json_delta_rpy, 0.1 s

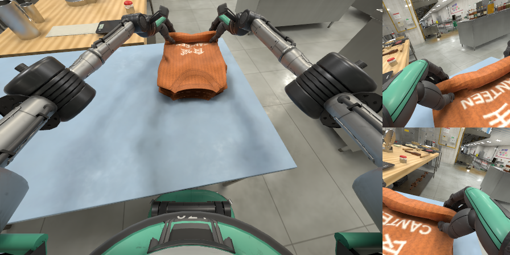R 836 -96 898, 32 46 -83, 93 0 36, 19, tips 15 29 125, 21 63 125, 4 63 125, -12 63 122, -27 65 109. L 831 86 895, 33 -45 -83, -93 0 -37, 17, tips 15 -31 125, 21 -63 126, 4 -63 126, -13 -63 122, -28 -65 109. Base. Head 0 48. Camera 165 0 1205, 50 0 -87, 0 -100 0

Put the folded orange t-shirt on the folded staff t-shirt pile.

{"right": {"position": {"x": 1.3, "y": -0.7, "z": 1.0}, "rotation": {"roll": 0.0, "pitch": -0.9, "yaw": 0.0}, "grip": 0.32, "thumb": {"thumb_x": 0.3, "thumb_y": -4.2, "thumb_z": -0.8}, "index": {"index_x": 0.0, "index_y": 4.2, "index_z": -1.0}, "middle": {"middle_x": 0.0, "middle_y": 4.0, "middle_z": -0.1}, "ring": {"ring_x": 0.0, "ring_y": 3.2, "ring_z": 0.1}, "little": {"little_x": 0.0, "little_y": 4.3, "little_z": 0.0}}, "left": {"position": {"x": 1.4, "y": 0.7, "z": 0.7}, "rotation": {"roll": 0.0, "pitch": -0.8, "yaw": -0.1}, "grip": 0.28, "thumb": {"thumb_x": 0.6, "thumb_y": 3.7, "thumb_z": 0.3}, "index": {"index_x": 0.0, "index_y": -4.9, "index_z": 0.7}, "middle": {"middle_x": 0.0, "middle_y": -6.2, "middle_z": 1.0}, "ring": {"ring_x": 0.0, "ring_y": -6.3, "ring_z": -0.2}, "little": {"little_x": 0.0, "little_y": -5.6, "little_z": 0.0}}}
